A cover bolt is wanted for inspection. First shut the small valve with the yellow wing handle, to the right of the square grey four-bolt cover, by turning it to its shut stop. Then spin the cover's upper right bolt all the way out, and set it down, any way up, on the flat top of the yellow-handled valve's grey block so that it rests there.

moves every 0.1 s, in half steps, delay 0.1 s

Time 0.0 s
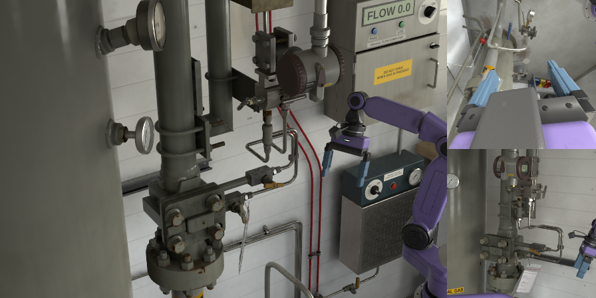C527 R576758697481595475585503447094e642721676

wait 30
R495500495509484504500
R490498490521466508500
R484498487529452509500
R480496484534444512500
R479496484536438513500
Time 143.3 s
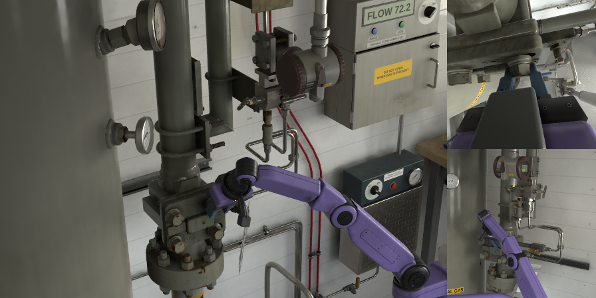C527 R490748646467578553586501551031e564739628

R496498501
R495500505502500502500
R495504507504500503500
R496508509506500501500
R496510509508500499500
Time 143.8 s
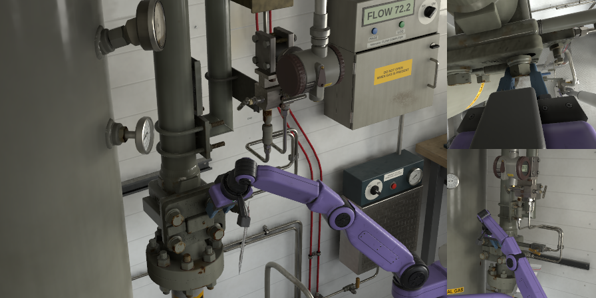C527 R490748646468578554586500551031e564740628

R496508509512500500500
R496508509512502500500
R496506509510502500500
hold
hold
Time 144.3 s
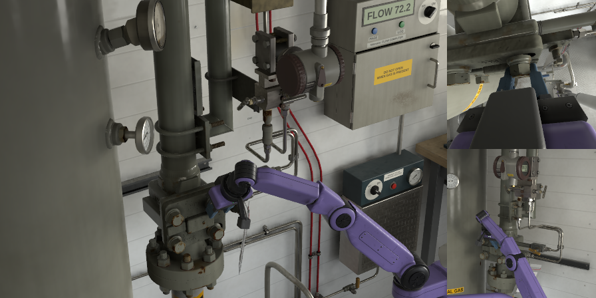C527 R490748646469576556586497551032e563740627

R495502507502502502500
R493496503500502502511
hold
R493496503
hold
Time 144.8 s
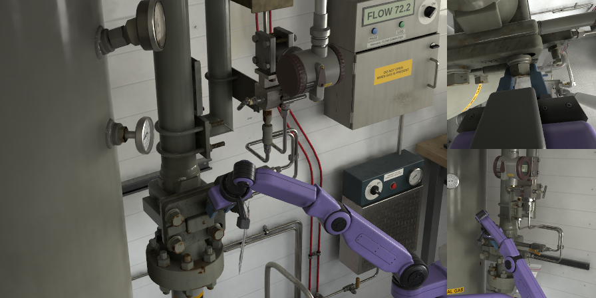C527 R490747646470576557586497551043e561743627

R498498500497500506500
R496496497479498514500
R495494495461496525500
R494494497461498534500
R495498495469498537500e594446511
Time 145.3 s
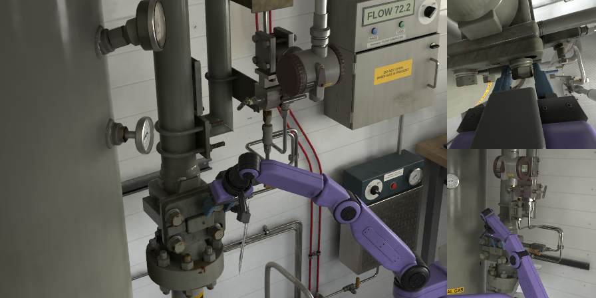C527 R489746646457580542584519550043e574731632

R495500493472498540500
R495498495472498542500
R494498497472498542500
R496498497472498542500
R497498495475496536500
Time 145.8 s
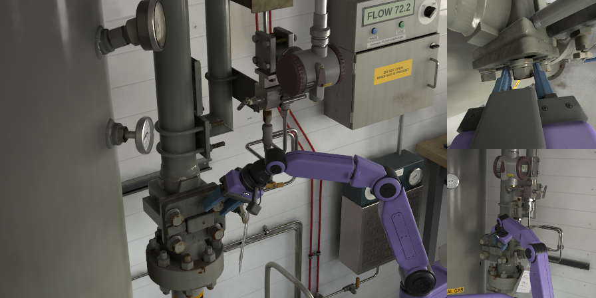C527 R488746645430568522570558541043e593723633

R496498497481498529500
R496498499489500518500
hold
hold
R500502502
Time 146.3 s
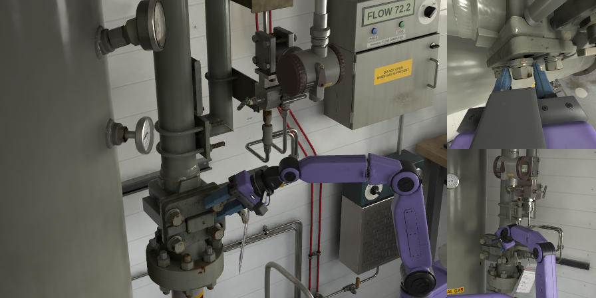C527 R487745644416553512554578532043e602721634

R502502502500500500487
hold
hold
hold
hold
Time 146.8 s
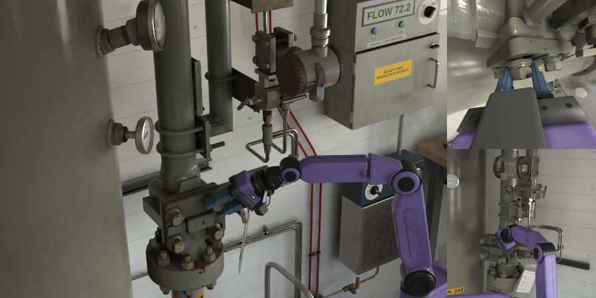C527 R488746644416553511554578532033e603721634

hold
R500498502502500500497
R494502499
R490506498500500500490
R490510498500500500469
R488512498
